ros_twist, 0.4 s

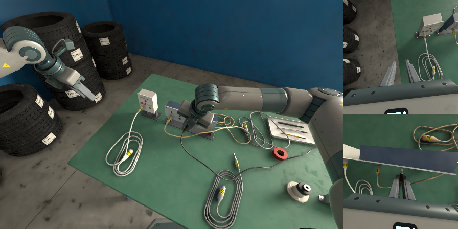R 544 -78 97, 26 16 -95, -41 -87 -26, 11. L 609 337 244, 33 -9 -94, -43 -90 -7, 34. Base. Camera 134 -1 652, 66 -2 -75, -3 -100 0

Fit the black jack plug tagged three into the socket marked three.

right_twist: {linear: {x: 0.022, y: -0.010, z: -0.002}, angular: {x: 0.00, y: -0.02, z: -0.01}}
right_gripper: {position: 0.000}
left_twist: {linear: {x: 0.000, y: 0.000, z: 0.000}, angular: {x: 0.00, y: 0.00, z: 0.00}}
left_gripper: {position: 0.034}
cmd_vel: {linear: {x: 0.000, y: 0.000}, angular: {z: 0.000}}
